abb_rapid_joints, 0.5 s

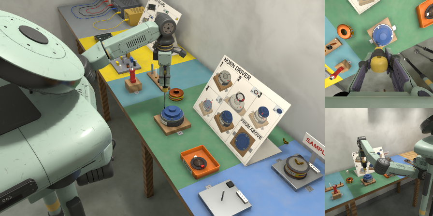R joints -70 109 73 86 72 107 22, 702 216 232, 1 0 -100, -69 -73 -1, 31. Torso joints 617. Base. Camera -5 -594 924, 51 60 -62, 76 -65 0
MoveAbsJ [-70.4,108.8,73.4,85.9,71.8,106.7,22.4], vmax, fine, tool0;
g_MoveTo 30.7;
Set_torso [617.0];
Set_base [0.0,0.0,0.0];

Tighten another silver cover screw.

MoveAbsJ [-70.6,108.5,73.3,86.0,71.8,107.3,91.5], vmax, fine, tool0;
g_MoveTo 0.3;
Set_torso [616.2];
